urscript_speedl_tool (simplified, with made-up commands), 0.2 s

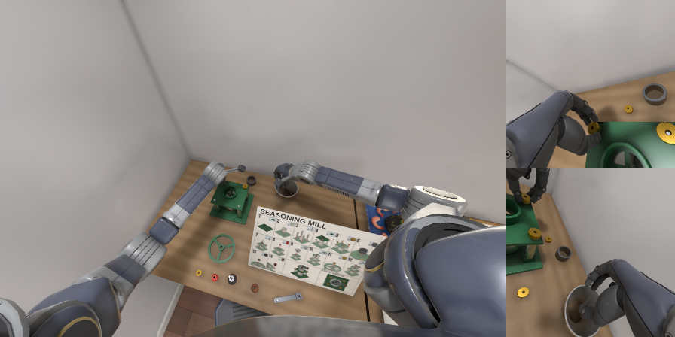R 133 670 443, 1 100 0, -41 0 91, 32, tips 15 23 124, 24 70 125, 6 70 125, -10 40 66, -21 39 60. L -148 682 463, 0 100 0, 26 0 -97, 17, tips 15 -28 124, 23 -59 125, 6 -62 125, -10 -42 56, -22 -41 51. Base. Camera 821, 0 79 62, 100 0 0

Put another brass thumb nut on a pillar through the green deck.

right: speedl(in_tool([0.000, 0.000, 0.000, 0.00, 0.00, 0.00]), a=5)
right: rq_move(172)
right: set_thumb([0.000, 0.000, 0.000])
right: set_index([0.000, 0.000, 0.000])
right: set_middle([0.000, 0.000, 0.000])
right: set_ring([0.000, 0.000, 0.000])
right: set_little([0.000, 0.000, 0.000])
left: speedl(in_tool([-0.005, 0.002, 0.001, 0.00, 0.00, 0.00]), a=5)
left: rq_move(249)
left: set_thumb([0.000, 0.000, 0.000])
left: set_index([0.000, 0.000, 0.000])
left: set_middle([0.000, 0.000, 0.000])
left: set_ring([0.000, 0.000, 0.000])
left: set_little([0.000, 0.000, 0.000])
set_base([0.000, 0.000, 0.00])
